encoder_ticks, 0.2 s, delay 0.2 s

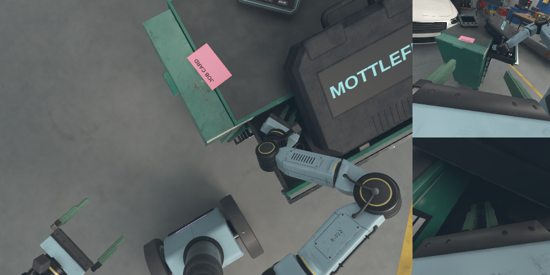R joints -45 107 11 121 -155 82 128, 391 -563 908, 40 -76 -52, -88 -47 0, 17. L joints 59 30 -22 125 -92 77 -2, 388 41 1192, 24 -90 -36, -97 -23 -7, 110. Torso joints 246. Camera 384 -237 1951, 7 -4 -100, -51 -86 0
1534,3270,2176,3427,288,2985,3509,17,2717,2384,1793,3466,1006,2919,2027,110,246

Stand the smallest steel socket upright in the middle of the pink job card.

1668,3261,2177,3529,365,3092,3442,0,2717,2384,1793,3467,1006,2919,2027,110,246
